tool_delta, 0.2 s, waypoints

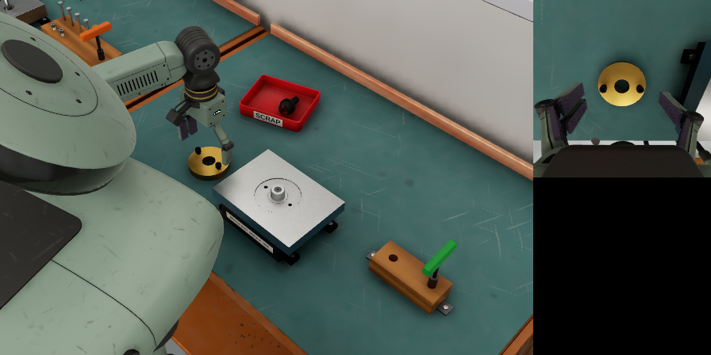R -132 949 1005, 0 100 -1, 71 -1 -71, 111. Base. Camera 1006, 0 72 69, 100 1 0

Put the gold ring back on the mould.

R501500517500500500496 B500500500
